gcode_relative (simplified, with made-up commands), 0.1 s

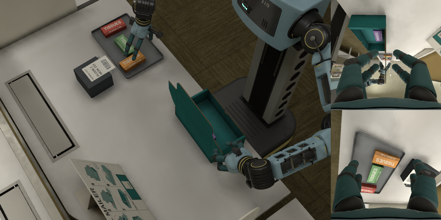R 427 -292 875, 19 -3 -98, 89 43 16, 112, tips 18 -66 131, 19 66 131, -19 66 131, -19 -67 131. L 471 299 966, -5 -71 -71, 100 -6 -1, 30, tips 19 23 131, 19 -23 131, -19 -24 131, -19 23 131. Base. Camera 948 687 2316, -27 -41 -87, -82 57 -2

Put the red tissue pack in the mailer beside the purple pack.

T1 G91 G1 X6.9 Y-22.5 Z-3.9 A0.4 B-0.1 C-3.0 S111.6
T2 G91 G1 X0.0 Y0.0 Z0.0 A0.0 B0.0 C0.0 S29.8
